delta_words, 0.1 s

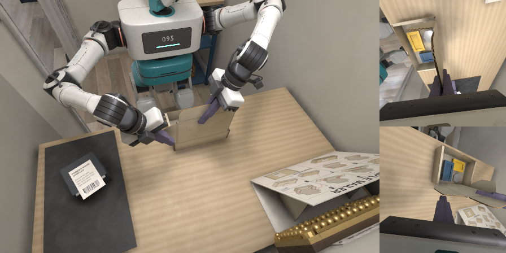R -32 592 322, 50 85 17, 80 -53 27, 0. L 72 549 388, -40 91 -12, 30 0 -95, 2. Base. Camera 751, 5 84 54, 100 -6 0

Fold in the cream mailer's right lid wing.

R left 9 away 5 cw 1 L right 0 tipaway 0 close 2
